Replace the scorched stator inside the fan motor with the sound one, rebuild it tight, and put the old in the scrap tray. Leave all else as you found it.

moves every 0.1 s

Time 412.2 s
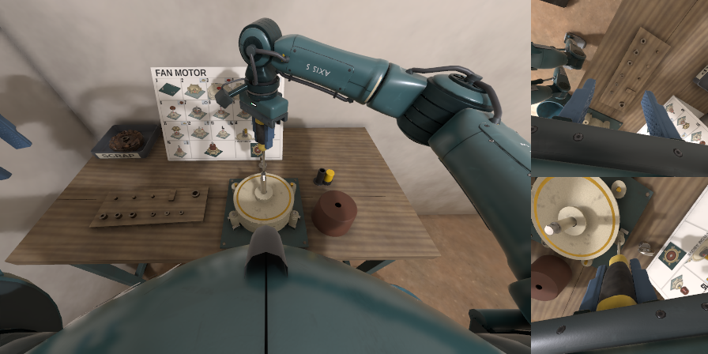C550 R498579346503600500438502578029e564537314 L402551302500600501467499594062e366530246 E500550

R501504500500540500500
R500504500500528500500
hold
R500504501
hold
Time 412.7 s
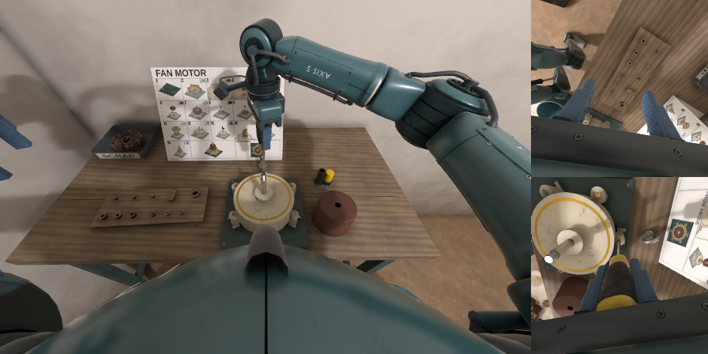C550 R498579346503600500469501595029e564539314 L402552302500600501467499594062e366530246 E500550

hold
R500504501500498500500
R500503501500493501500
R500501501500493501500
R500499501
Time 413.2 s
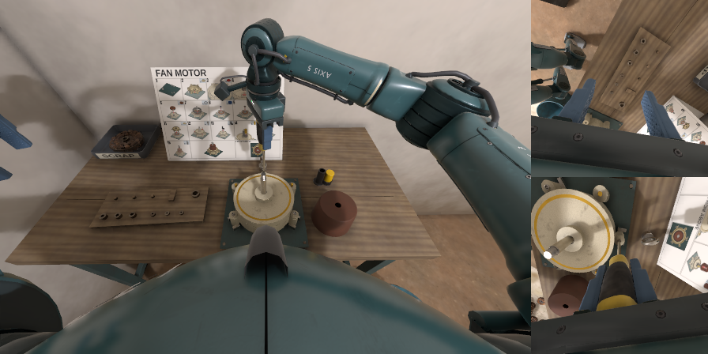C550 R498579346503600499462502593029e565539314 L402552302500600501467499594062e366530246 E500550

R500496500
R500494500
hold
hold
hold
